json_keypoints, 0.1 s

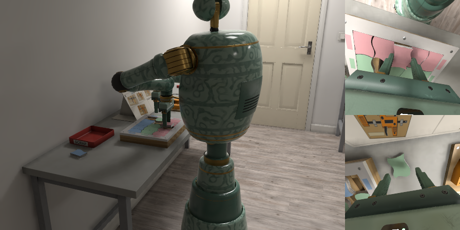R 554 -157 59, 0 -1 -100, 42 -91 1, 68. L 316 21 80, 1 0 -100, -39 92 0, 46. Base. Camera -836 1225 708, 64 -69 -33, -74 -67 -1
{"right": {"points": [554.1, -156.1, 179.1, 535.7, -117.5, 58.7, 572.7, -197.3, 59.5]}, "left": {"points": [315.2, 20.3, 200.1, 303.2, 51.3, 80.2, 328.8, -9.6, 80.0]}, "base": [0.0, 0.0, 0.000]}

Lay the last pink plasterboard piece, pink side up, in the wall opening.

{"right": {"points": [554.1, -155.9, 179.2, 535.9, -117.3, 58.7, 572.8, -197.1, 59.6]}, "left": {"points": [313.6, 20.4, 193.7, 304.4, 46.8, 73.7, 326.2, -5.0, 73.7]}, "base": [0.1, -0.1, 0.000]}
